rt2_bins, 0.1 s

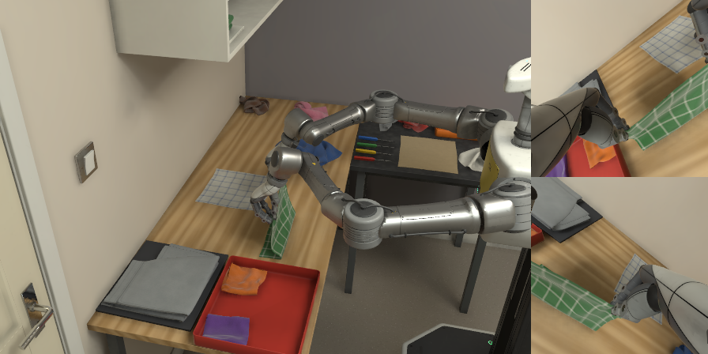R 779 -117 168, -28 0 -96, 96 0 -28, 0, tips 18 48 134, 25 56 136, 7 56 136, -11 51 131. L 765 103 164, -28 -1 -96, -96 0 28, 0, tips 17 -43 135, 26 -52 135, 9 -54 138, -11 -51 132. Base. Camera 428 1484 1195, 21 -82 -53, -97 -25 0

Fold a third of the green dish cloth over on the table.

0 130 127 124 128 128 128 254 128 128 128 128 128 128 128 128 128 128 128 128 130 129 124 128 128 128 255 128 128 128 128 128 128 128 128 128 128 128 128 128 128 128
